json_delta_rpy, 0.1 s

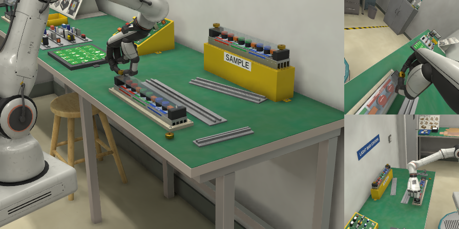R 570 137 59, -1 3 -100, -4 100 3, 7, tips 24 45 154, 25 86 157, 9 62 94, -14 58 84, -30 58 75. Base. Camera -588 -1281 688, 64 66 -39, 71 -71 -3

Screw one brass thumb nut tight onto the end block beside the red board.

{"arm": {"position": {"x": 0.4, "y": -0.9, "z": -0.8}, "rotation": {"roll": 0.0, "pitch": 0.2, "yaw": -9.7}, "grip": 0.00, "middle": {"middle_x": 0.0, "middle_y": 1.0, "middle_z": -1.3}, "little": {"little_x": -0.6, "little_y": 0.8, "little_z": -1.9}}}
